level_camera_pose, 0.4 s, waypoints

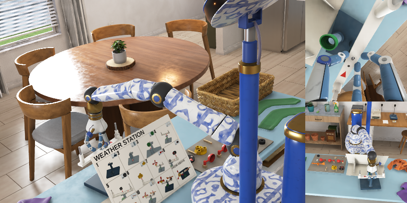R -322 893 1427, -5 100 -4, -77 -1 64, 29, tips 0 -28 147, 19 11 145, -13 12 146. Base. Camera 1048, -4 43 90, 100 10 0
R420723607495600496423499564029t500500500i500500500m500500500 B500500500

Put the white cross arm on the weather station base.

R420726607495600496423499564014t500508498i500499500m506492496
